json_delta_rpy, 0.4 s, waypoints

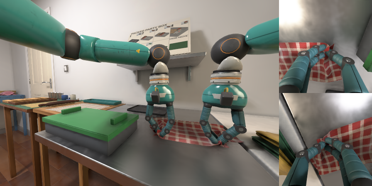R 496 -62 19, 1 5 -100, 17 98 5, 0, tips 0 -9 146, 12 7 148, -12 4 148. L 475 93 18, 0 -5 -100, -2 100 -5, 0, tips 0 8 146, 12 -6 147, -12 -6 148. Base. Head 24 4. Camera 176 37 160, 91 40 -7, 40 -92 0

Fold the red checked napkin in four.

{"right": {"position": {"x": 0.4, "y": -0.9, "z": 1.2}, "rotation": {"roll": 0.0, "pitch": 0.4, "yaw": 0.3}, "thumb": {"thumb_x": 0.0, "thumb_y": 12.6, "thumb_z": -5.6}, "index": {"index_x": 0.0, "index_y": -11.3, "index_z": -4.7}, "middle": {"middle_x": 0.0, "middle_y": -10.9, "middle_z": -4.9}}, "left": {"position": {"x": 0.1, "y": 0.6, "z": 1.8}, "rotation": {"roll": -0.1, "pitch": 0.4, "yaw": 0.5}, "grip": 0.01, "thumb": {"thumb_x": 0.0, "thumb_y": -12.5, "thumb_z": -5.4}, "index": {"index_x": 0.0, "index_y": 11.3, "index_z": -4.4}, "middle": {"middle_x": 0.0, "middle_y": 12.4, "middle_z": -4.8}}, "base": {"forward": 0.1, "left": 0.1, "turn_left": 0.0}}
